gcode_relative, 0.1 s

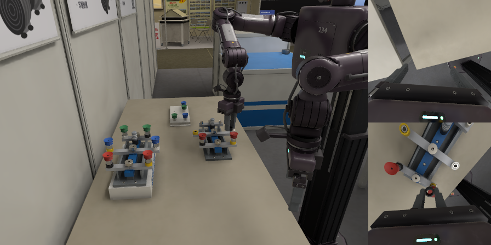R 404 -73 135, 0 1 -100, -90 -44 0, 23. L 436 383 190, 0 0 -100, -52 -86 0, 110. Base. Camera 798 792 609, -20 -88 -44, -97 23 -2

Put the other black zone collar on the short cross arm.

T1 G91 G1 X-4.6 Y-26.0 Z-0.1 A0.1 B-0.2 C2.5 S0.2
